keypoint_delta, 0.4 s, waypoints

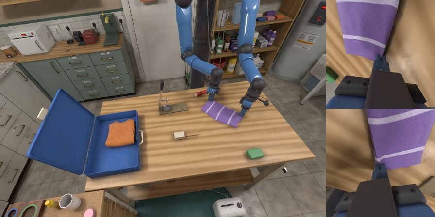R 283 818 772, -3 100 -5, -65 -6 -76, 3. L 455 819 619, -16 97 -18, 63 24 74, 4. Base. Camera 837, -6 75 65, 100 8 0

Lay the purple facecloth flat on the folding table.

R503503503502500503508501510 L500502499497499498503502504 B500500500
